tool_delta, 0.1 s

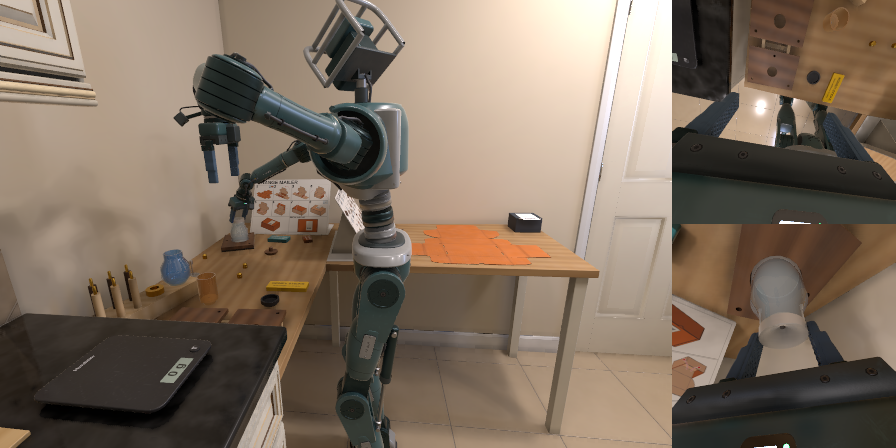R -481 407 1568, -38 88 30, -62 0 -78, 58. L -276 105 838, 0 100 0, 13 0 99, 110. Base. Camera 536, -1 28 96, 100 3 0

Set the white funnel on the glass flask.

R500500500500500500522 L501500500 B500500500
